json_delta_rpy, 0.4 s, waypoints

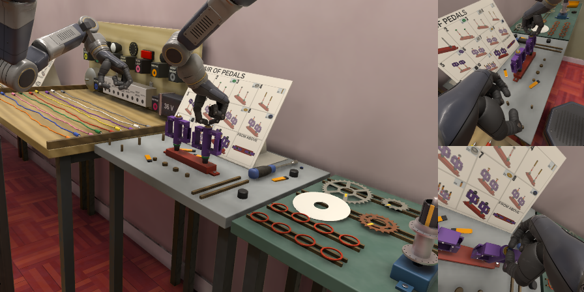R 462 -78 134, 0 0 -100, 96 -28 0, 0, tips 17 35 107, 19 55 109, 7 44 66, -10 42 59, -22 40 54. L 370 264 178, -32 -34 -88, -73 69 0, 14, tips 18 -27 106, 17 -67 108, 6 -44 74, -10 -40 66, -21 -39 60. Base. Camera -260 -757 390, 72 63 -30, 68 -73 9

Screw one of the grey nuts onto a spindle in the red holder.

{"right": {"position": {"x": -2.7, "y": 1.6, "z": -1.5}, "rotation": {"roll": 0.0, "pitch": 0.1, "yaw": -46.8}, "thumb": {"thumb_x": 3.0, "thumb_y": 19.1, "thumb_z": -12.0}, "index": {"index_x": 2.8, "index_y": -16.9, "index_z": -12.0}, "middle": {"middle_x": 0.0, "middle_y": 0.4, "middle_z": -0.5}, "ring": {"ring_x": 0.0, "ring_y": 0.4, "ring_z": -0.9}, "little": {"little_x": 0.1, "little_y": 0.5, "little_z": -0.5}}, "left": {"position": {"x": -0.2, "y": 0.6, "z": 0.1}, "rotation": {"roll": 0.1, "pitch": -0.1, "yaw": 0.1}, "grip": 0.15, "index": {"index_x": 1.6, "index_y": -0.4, "index_z": 0.7}, "middle": {"middle_x": 0.0, "middle_y": -0.4, "middle_z": -0.2}, "ring": {"ring_x": -0.1, "ring_y": 0.9, "ring_z": -0.8}, "little": {"little_x": -0.1, "little_y": -0.2, "little_z": -0.2}}, "base": {"forward": -0.4, "left": -0.4, "turn_left": 0.0}}
